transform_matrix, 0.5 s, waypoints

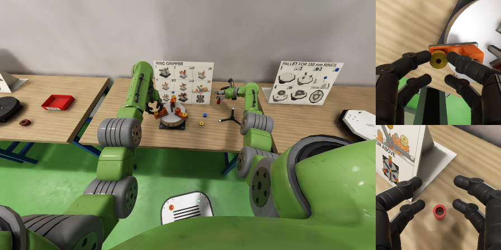R 754 -395 104, 71 34 -62, 42 -91 0, 40, tips 18 -28 147, 18 28 147, -18 28 146, -18 -28 147. L 635 76 164, 0 0 -100, 16 -99 0, 18, tips 18 17 147, 18 -17 147, -18 -17 147, -18 17 147. Base. Camera 105 -17 742, 54 -11 -83, -21 -98 0
right matrix: 0.560 0.424 0.712 0.754 0.260 -0.906 0.335 -0.395 0.787 -0.003 -0.617 0.104; gripper: 0.040; thumb: 0.018 -0.028 0.147; index: 0.018 0.028 0.147; middle: -0.018 0.028 0.146; ring: -0.018 -0.028 0.147
left matrix: 0.987 0.163 0.002 0.635 0.163 -0.987 -0.002 0.076 0.002 0.002 -1.000 0.164; gripper: 0.018; thumb: 0.018 0.017 0.147; index: 0.018 -0.017 0.147; middle: -0.018 -0.017 0.147; ring: -0.018 0.017 0.147
base: 0.000 0.000 0.000

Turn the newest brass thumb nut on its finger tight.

right matrix: 0.559 0.424 0.712 0.754 0.260 -0.906 0.335 -0.395 0.787 -0.002 -0.617 0.104
left matrix: 0.964 0.266 0.001 0.635 0.266 -0.964 -0.001 0.075 0.001 0.001 -1.000 0.137; gripper: 0.000; thumb: 0.018 0.007 0.144; index: 0.018 -0.003 0.143; middle: -0.018 -0.004 0.143; ring: -0.018 0.003 0.143
